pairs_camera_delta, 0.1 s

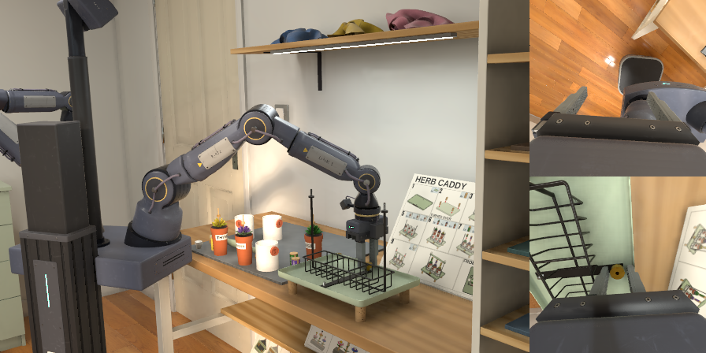R 270 227 1522, 3 99 17, 81 -12 58, 33. L -647 -32 1976, 4 99 17, 92 3 -40, 110. Base. Camera 564, -4 -99 -17

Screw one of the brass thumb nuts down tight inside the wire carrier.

R: rotation rx=+0.0 ry=-0.1 rz=+0.1 grip=-33 | L: position x=+0 y=+0 z=+0 | base forward=+0 left=+0 turn_left=+0.0
